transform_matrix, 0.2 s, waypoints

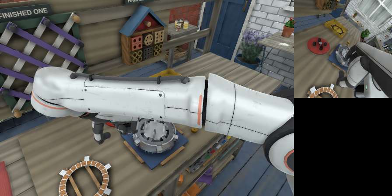R 602 207 140, 2 0 -100, 5 -100 1, 28, tips 23 32 154, 23 101 156, 9 62 105, -14 57 94, -30 55 85. Base. Camera 238 390 614, 59 -51 -63, -63 -77 3
matrix: 0.998 0.051 0.022 0.602 0.051 -0.999 -0.004 0.207 0.022 0.005 -1.000 0.140; gripper: 0.028; thumb: 0.023 0.032 0.154; index: 0.023 0.101 0.156; middle: 0.009 0.062 0.105; ring: -0.014 0.057 0.094; little: -0.030 0.055 0.085
base: 0.000 0.000 0.000

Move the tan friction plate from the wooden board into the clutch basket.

matrix: 1.000 0.016 0.003 0.584 0.016 -1.000 0.003 0.245 0.003 -0.003 -1.000 0.126; thumb: 0.024 0.032 0.154; ring: -0.014 0.057 0.093
